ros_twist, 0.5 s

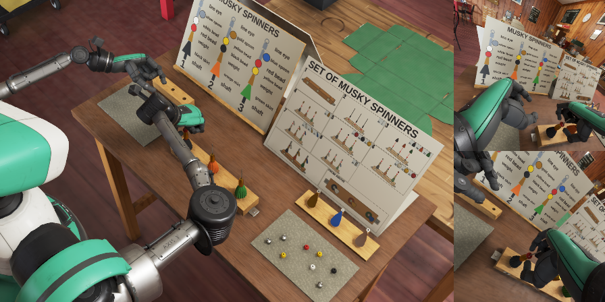R 522 115 105, 0 0 -100, 100 0 0, 12, tips 18 28 107, 18 66 108, 6 43 74, -9 40 65, -21 39 59. L 542 257 178, 12 -86 -50, -99 -13 -1, 14, tips 15 -27 124, 15 -68 126, 6 -43 74, -10 -40 66, -21 -39 60. Base. Camera -10 -590 1181, 42 43 -80, 72 -69 1

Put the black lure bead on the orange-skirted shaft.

right_twist: {linear: {x: 0.000, y: -0.001, z: 0.091}, angular: {x: 0.00, y: 0.00, z: 0.00}}
right_gripper: {position: 0.011}
right_thumb: {thumb_x: 0.000, thumb_y: 0.000, thumb_z: 0.000}
right_index: {index_x: 0.000, index_y: 0.000, index_z: 0.000}
right_middle: {middle_x: 0.000, middle_y: 0.000, middle_z: 0.000}
right_ring: {ring_x: 0.000, ring_y: 0.000, ring_z: 0.000}
right_little: {little_x: 0.000, little_y: 0.000, little_z: 0.000}
left_twist: {linear: {x: 0.000, y: 0.000, z: 0.000}, angular: {x: 0.00, y: 0.00, z: 0.00}}
left_gripper: {position: 0.014}
left_thumb: {thumb_x: 0.000, thumb_y: 0.000, thumb_z: 0.000}
left_index: {index_x: 0.000, index_y: 0.000, index_z: 0.000}
left_middle: {middle_x: 0.000, middle_y: 0.000, middle_z: 0.000}
left_ring: {ring_x: 0.000, ring_y: 0.000, ring_z: 0.000}
left_little: {little_x: 0.000, little_y: 0.000, little_z: 0.000}
cmd_vel: {linear: {x: 0.000, y: 0.000}, angular: {z: 0.000}}
